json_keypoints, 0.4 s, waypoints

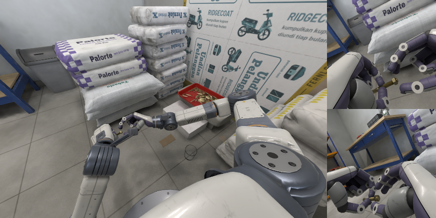R 467 -45 419, -10 96 -25, 90 20 40, 24, tips 15 27 124, 24 66 125, 6 66 125, -10 40 66, -22 39 59. L 471 -2 401, 37 -20 -91, -92 -18 -34, 0, tips 18 -34 107, 20 -50 108, 7 -45 63, -10 -43 56, -22 -41 51. Base. Head -32 44. Camera 120 -43 833, 61 -38 -69, -53 -85 0
{"right": {"points": [479.4, -160.9, 448.9, 447.3, -49.8, 410.1, 486.3, -41.1, 427.4], "thumb": [15.1, 27.2, 124.5], "index": [23.9, 65.9, 124.9], "middle": [5.9, 65.7, 125.5], "ring": [-9.6, 39.9, 66.0], "little": [-21.6, 38.6, 59.3]}, "left": {"points": [426.4, 21.6, 509.8, 461.7, -3.8, 397.5, 480.2, -0.2, 404.3], "thumb": [17.8, -34.4, 106.6], "index": [19.5, -50.3, 107.6], "middle": [6.6, -44.8, 63.0], "ring": [-10.4, -42.6, 56.3], "little": [-21.7, -41.3, 51.4]}, "base": [0.0, 0.0, 0.000], "head": [-0.556, 0.762]}

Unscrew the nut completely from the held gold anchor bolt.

{"right": {"points": [478.1, -152.4, 446.0, 446.2, -41.3, 407.3, 485.0, -32.6, 424.5], "thumb": [15.1, 27.8, 124.0], "index": [23.9, 66.2, 124.8], "middle": [6.0, 65.8, 125.5], "ring": [-9.5, 39.9, 66.4], "little": [-21.5, 38.6, 59.2]}, "left": {"points": [426.4, 21.7, 509.6, 461.7, -3.8, 397.4, 480.1, -0.1, 404.1], "thumb": [19.8, -45.9, 102.1], "index": [22.6, -36.4, 95.8], "middle": [6.6, -44.6, 62.6], "ring": [-10.6, -42.9, 56.0], "little": [-21.1, -40.6, 51.4]}}
